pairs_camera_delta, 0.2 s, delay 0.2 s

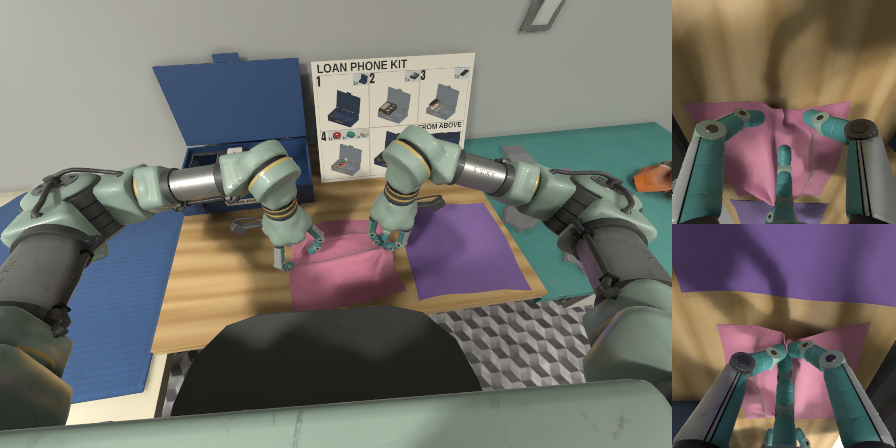R 109 37 607, -5 61 79, -36 73 -58, 0, tips 0 -4 147, 10 7 147, -4 4 148. L -88 61 589, 5 59 81, -62 -61 49, 50, tips 0 33 146, 28 -18 146, -29 -16 146. Base. Head -4 53. Camera 547, 0 -60 -80

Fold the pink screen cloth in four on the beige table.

R: grip=+53 thumb thumb_x=+0 thumb_y=+32 thumb_z=-26 index index_x=-39 index_y=-24 index_z=-40 middle middle_x=+40 middle_y=-25 middle_z=-45 | L: position x=+8 y=+6 z=+11 grip=-3 thumb thumb_x=+0 thumb_y=-1 thumb_z=+0 index index_x=-1 index_y=+1 index_z=+0 middle middle_x=+1 middle_y=+0 middle_z=+0 | base forward=+0 left=+0 turn_left=+0.0 | head pan=-0.1 tilt=+0.0
